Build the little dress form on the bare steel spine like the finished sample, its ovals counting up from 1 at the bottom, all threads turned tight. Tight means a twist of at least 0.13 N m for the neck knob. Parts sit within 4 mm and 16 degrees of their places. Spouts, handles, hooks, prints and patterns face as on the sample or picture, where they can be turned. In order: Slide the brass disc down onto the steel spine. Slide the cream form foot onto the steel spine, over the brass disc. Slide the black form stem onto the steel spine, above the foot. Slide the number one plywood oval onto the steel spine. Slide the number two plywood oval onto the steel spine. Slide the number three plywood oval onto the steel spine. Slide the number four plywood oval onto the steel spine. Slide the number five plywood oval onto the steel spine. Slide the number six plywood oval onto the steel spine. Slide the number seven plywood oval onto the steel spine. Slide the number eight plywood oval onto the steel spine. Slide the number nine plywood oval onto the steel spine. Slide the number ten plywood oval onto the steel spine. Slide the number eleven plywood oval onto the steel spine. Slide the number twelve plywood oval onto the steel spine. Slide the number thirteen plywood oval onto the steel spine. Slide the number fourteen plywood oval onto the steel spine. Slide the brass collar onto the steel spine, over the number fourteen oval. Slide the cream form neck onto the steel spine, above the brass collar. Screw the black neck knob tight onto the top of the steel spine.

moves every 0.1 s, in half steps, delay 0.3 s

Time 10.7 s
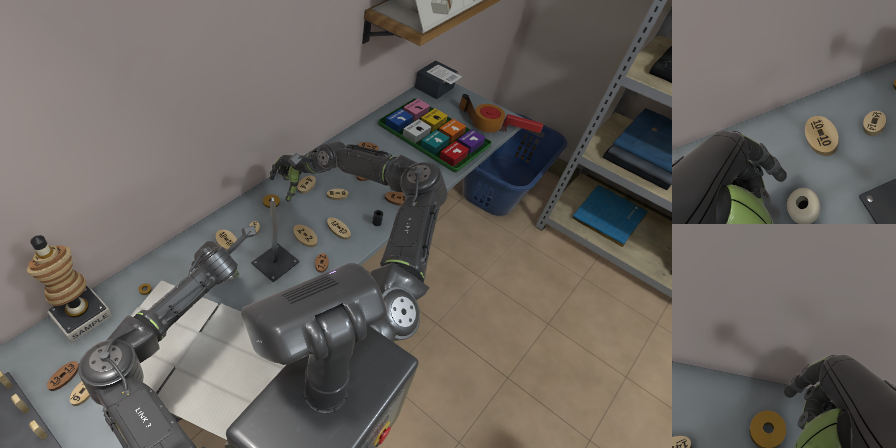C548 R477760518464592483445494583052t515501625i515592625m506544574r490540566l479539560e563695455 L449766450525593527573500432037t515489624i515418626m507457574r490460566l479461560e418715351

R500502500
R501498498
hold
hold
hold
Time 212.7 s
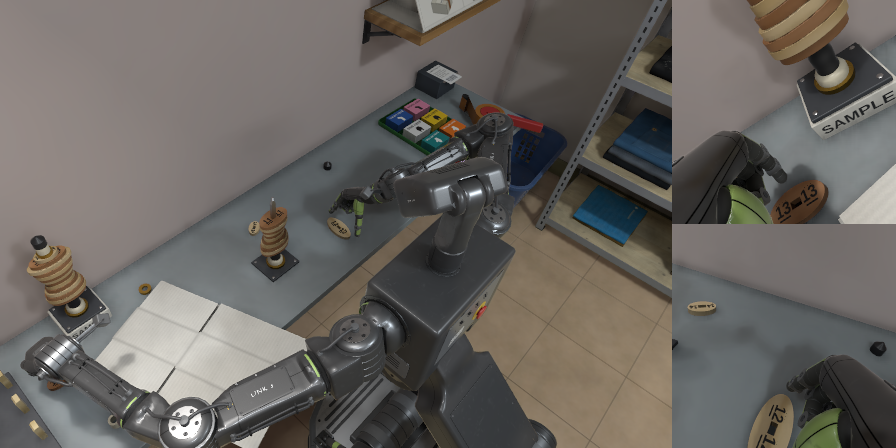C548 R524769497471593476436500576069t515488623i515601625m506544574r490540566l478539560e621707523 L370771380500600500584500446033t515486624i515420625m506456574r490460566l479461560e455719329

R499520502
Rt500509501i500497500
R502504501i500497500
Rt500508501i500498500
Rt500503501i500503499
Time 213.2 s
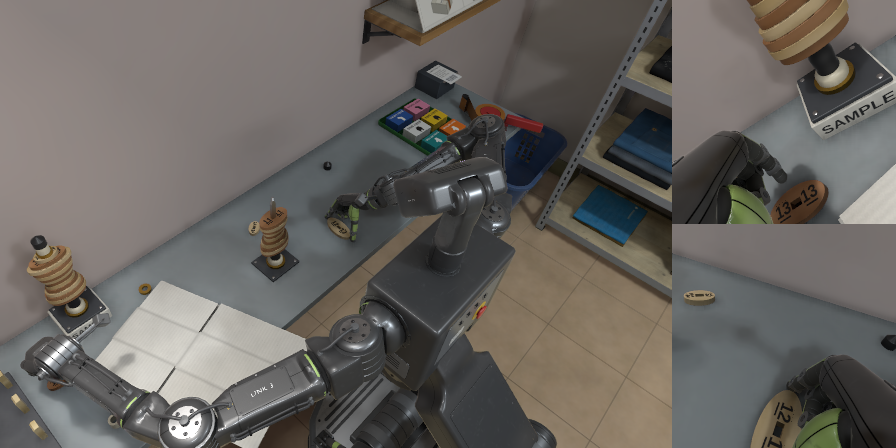C548 R522777499471593476435500576069t515488623i515601625m506544574r490540566l478539560e617710524 L370771380500600500584500446033t515486624i515420625m506456574r490460566l479461560e455719329

Rt500508502i500498500m500500499r500500499l500500499
Rt500513502i500494501m500500497r500500497l501500497
Rt500514502i500492501
Rm500500497r500500497
Rm500500497r500500497l501501497
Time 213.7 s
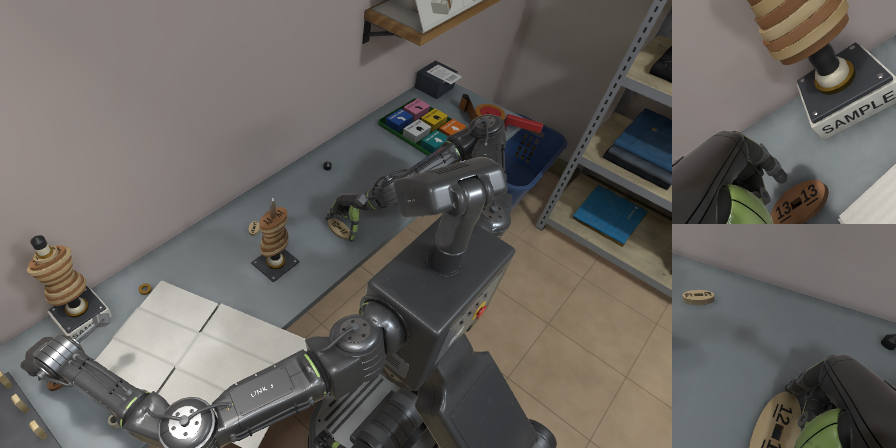C548 R522777499471593476436500576062t515493624i515597626m506544573r490540565l478539559e617710524 L370771380500600500584500446033t515486624i515420625m506456574r490460566l479461560e455719329

R501500498m500500497
R499480497m500500497r500500497
R495454498498496499500m500500497r500500497l500500498
R480434495498476499500
R467426490500454500500m500500497r500501498l500500498
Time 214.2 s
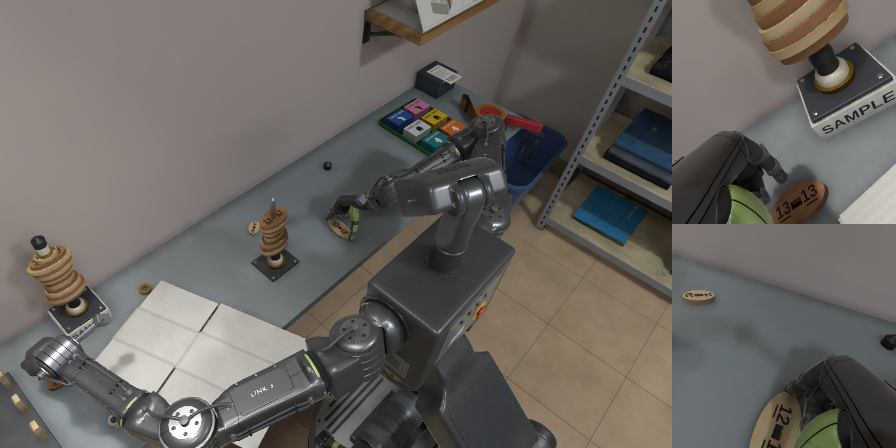C548 R522777499471593476436500577061t515494624i515596627m506544568r490540561l479540555e617710524 L370771380500600500584500446033t515486624i515420625m506456574r490460566l479461560e455719329

R458422486500444500500e483442494
R453424483500440500500
R450424484500440500500m500501498r499501499l500501499
R453426483500440500500
R452424481497440501500
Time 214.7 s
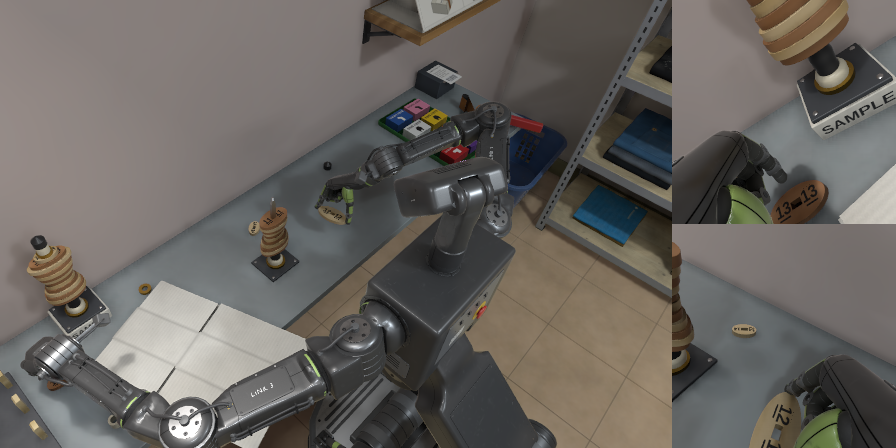C548 R513755495484593467411500545061t515494624i515596627m506544564r491541558l479540552e614696523 L370771380499600500584501446033t515486624i515420625m506456574r490460566l479461560e455719329

R452426481497440501500r500501499l500501499
R453426479499438502500
R453426479499438502500
R453426479497440501500
R454426480498440499500e386486471
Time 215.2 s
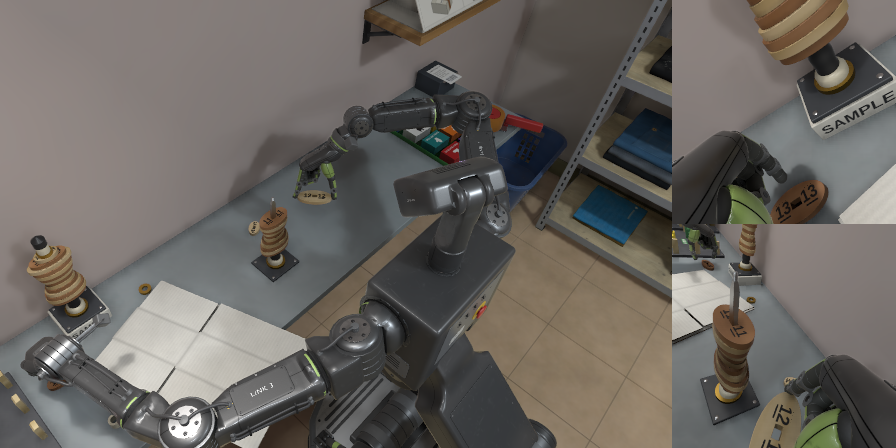C548 R500734490504593463400500490061t515494624i515596627m506545563r490542556l478542551e596693523 L370771380500600500584500446033t515486624i515420625m506456574r490460566l479461560e455719329

R454426481500440500500e382478456
R454428481499442502500e378478441
R464442484499454502500
R476460489500468500500
R493480497500484500500
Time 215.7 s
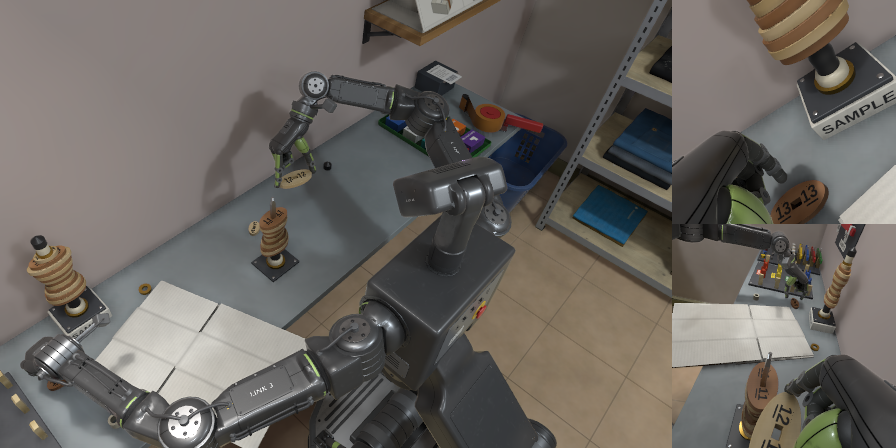C548 R488715485522593469418500442061t515494624i515596627m506545563r490542556l478542551e571690517 L370771380499600500584500446033t515486624i515420625m506456574r490460566l479461560e455719329

hold
R504500502
hold
R501500498t501514502
R498502486
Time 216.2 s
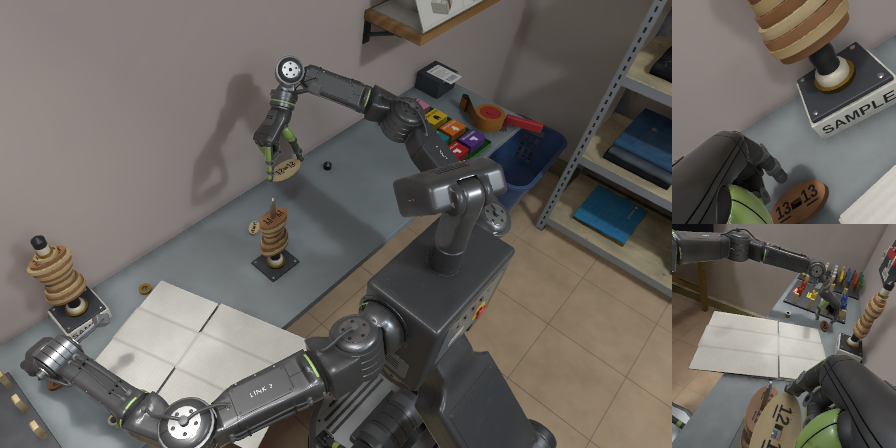C548 R484708483528593474432500427061t515494624i515596627m506545563r490542556l478542551e555687506 L370771380500600500584500446033t515486624i515420625m506456574r490460566l479461560e455719329

R491502467
R481506441502500501500
R473510424
R477510433
R487510457
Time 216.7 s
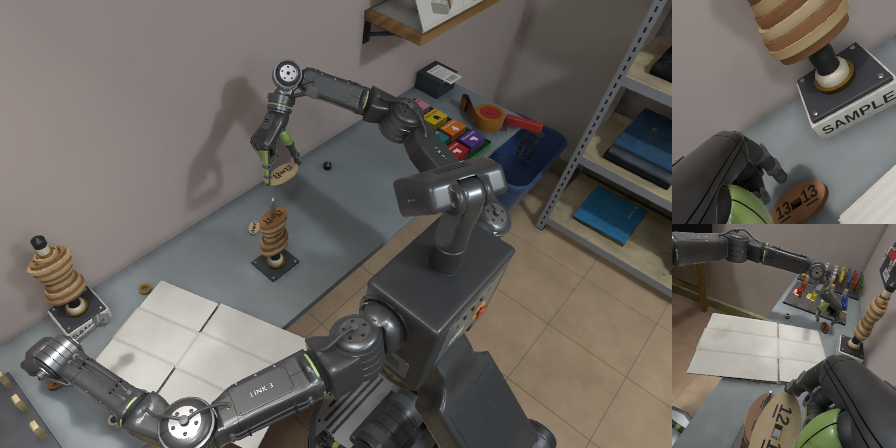C548 R481708476528593475432500427061t515494624i515596627m506545563r490542556l478542551e553687505 L370771380500600500584500446033t515486624i515420625m506456574r490460566l479461560e455719329

R496506480
hold
R503500499
hold
hold
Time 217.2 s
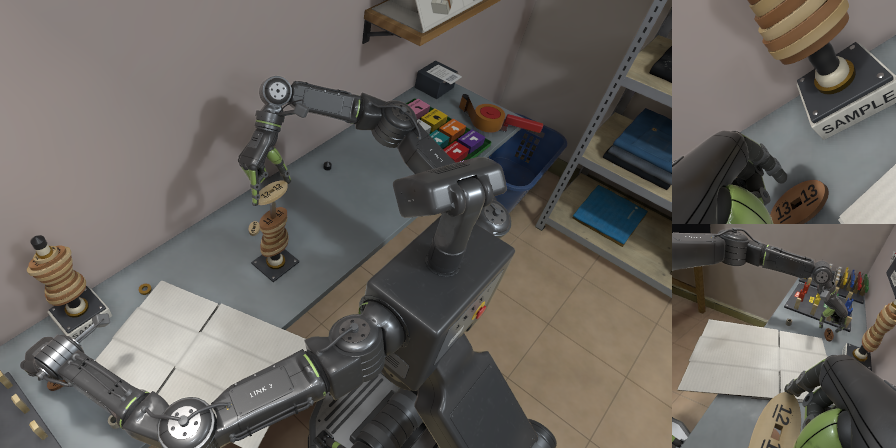C548 R477710466527593475432500427061t515494624i515596627m506545563r490542556l478542551e549688502 L370771380500600500584500446033t515486624i515420625m506456574r490460566l479461560e455719329

hold
R504502502
R505508502
R505512502
R504512502
R502510501
R502510501500498500500
R504510502
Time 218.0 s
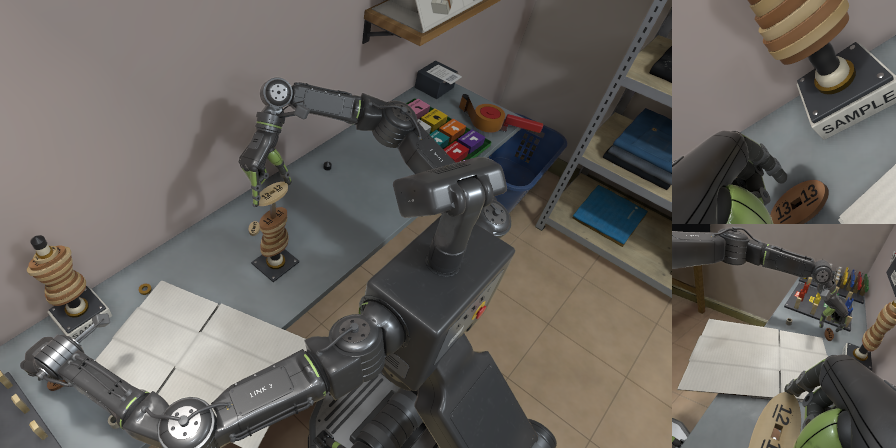C548 R477712466527593475432500427061t515494624i515596627m506545563r490542556l478542551e550689503 L370771380500600500584500446033t515486624i515420625m506456574r490460566l479461560e455719329

R504510500
R504510500
R502512501
R502512501
R503512499
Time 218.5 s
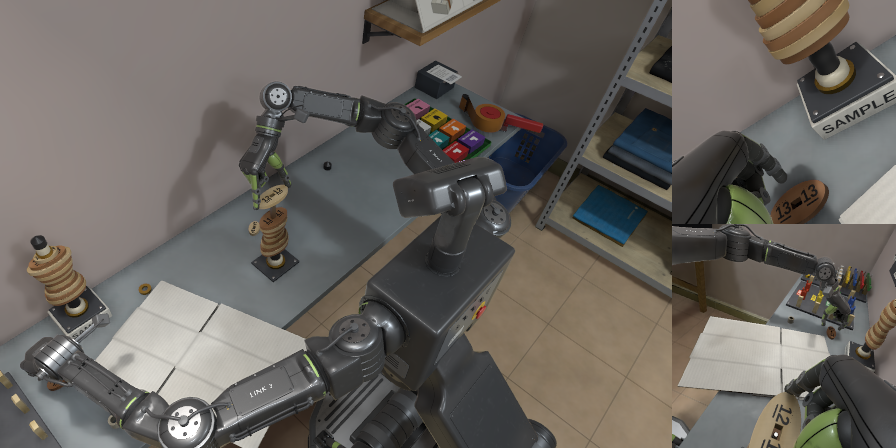C548 R477714466528593475432500427061t515494624i515596627m506545563r490542556l478542551e550690503 L370771380500600500584500446033t515486624i515420625m506456574r490460566l479461560e455719329

R504510500
R504510502
R504510502
R502508501
hold
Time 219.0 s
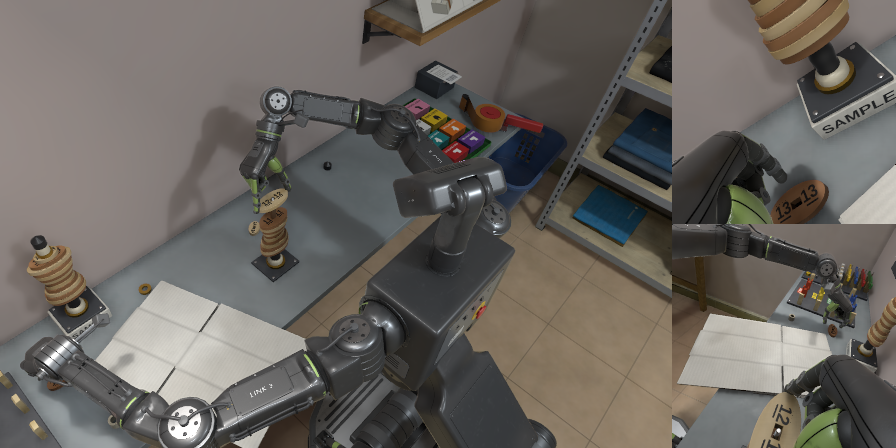C548 R477717466528593475432500426061t515494624i515596627m506545563r490542556l478542551e550692504 L370771380500600500584500446033t515486624i515420625m506456574r490460566l479461560e455719329

R504502500
R504502500
hold
hold
R504514502
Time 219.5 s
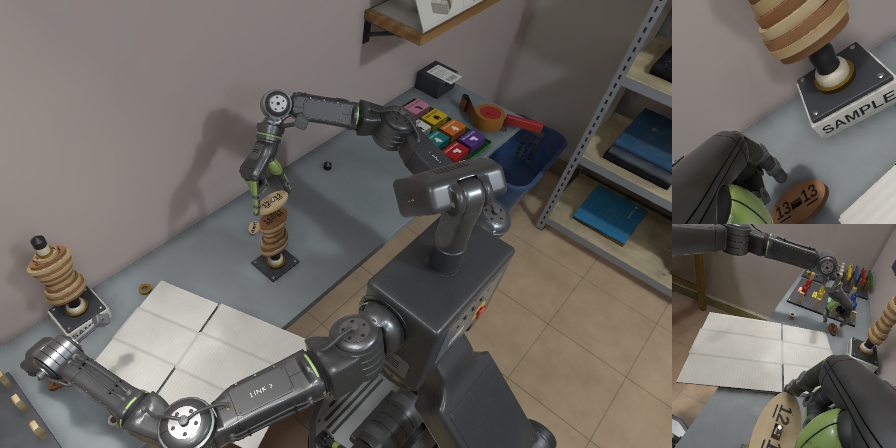C548 R477719466528593475432500427061t515494624i515596627m506545563r490542556l478542551e550693505 L370771380500600500584500446033t515486624i515420625m506456574r490460566l479461560e455719329

R504528502
R504542502
R502548501
R503542499
R504528502
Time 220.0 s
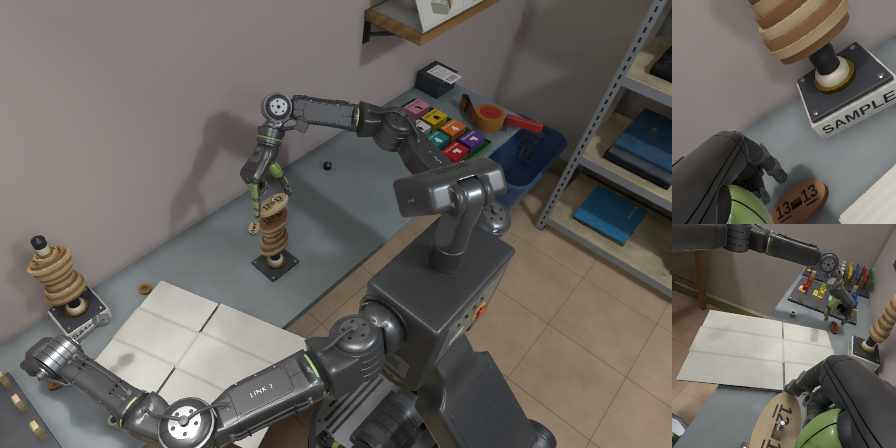C548 R477722466528593475432500426061t515494624i515596627m506545563r490542556l478542551e550695506 L370771380500600500584500446033t515486624i515420625m506456574r490460566l479461560e455719329

R504514500
hold
hold
R502502501t500510502i500495501 L492514503
R501502503t500503501i500499501 L483528503500502500500
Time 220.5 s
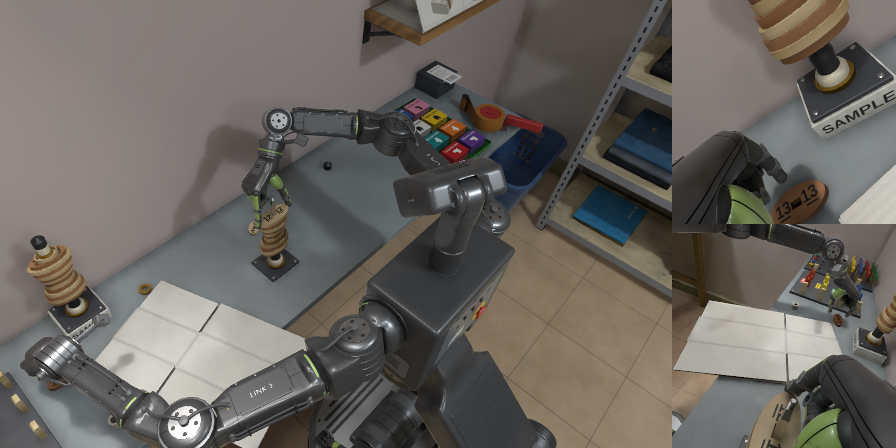C548 R477731466528593475432500427061t515494624i515596627m506545563r490542556l478542551e551700507 L370771380500600500584500446033t515486624i515420625m506456574r490460566l479461560e455719329

Rt500499500i500501500 L487534505
R500500504t500496499i500503499 L495530502500500500500t500493500i500506500
R493492510t500495499i500503499 L500518500t500488500i500512500
R483482523 L502506501t500498500i500503500
R480476550 Lt500494499i500505499m500500499r500500499l500500499
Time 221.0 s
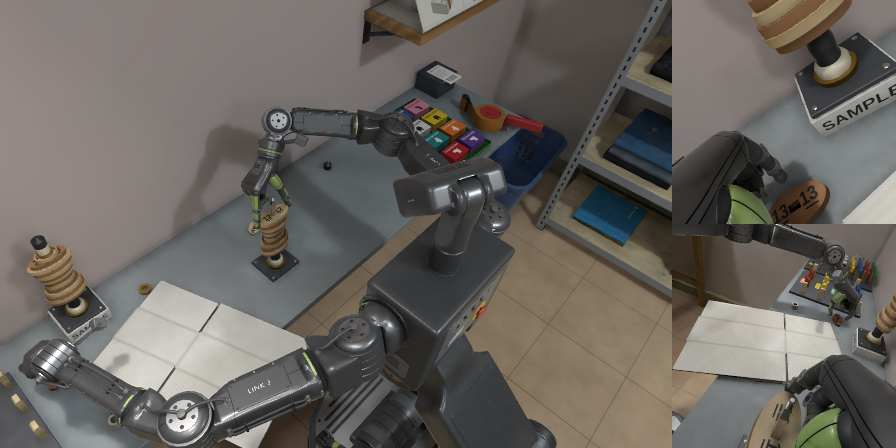C548 R477731466528593475432500427062t516494624i515597626m506545563r490542556l478542551e551700507 L367776380500600500583500445033t515486624i515420625m506456574r490460566l479461560e454721333

R485476572t500498500i500504499m500499502r500499502l500499501 Lt501491498i501509498m500500497r500500497l500500497
R499482565i500507498m500499506r500499504l500499504e489486484 Lt501487498i501512498l501500497
R513490545i500507498l500499503 Lm500500497r500500497
R514494524i500505498m500500506r500499506l501499505 Lm500500497r500500497l501499498
Ri500503499m500500506l500500503 Li501510498m500500497l501500498
